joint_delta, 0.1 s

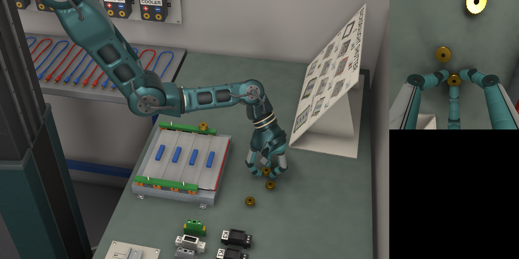R joints -17 17 69 -36 -66 -114, 512 71 16, 0 0 -100, -77 64 0, 24, tips 0 -20 153, 18 10 153, -18 10 153. Torso joints 829. Base. Camera 419 -914 1022, -8 75 -66, 100 7 -4

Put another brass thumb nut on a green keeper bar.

R500500499500500500484t500502498i495497497m505497497 B500500500
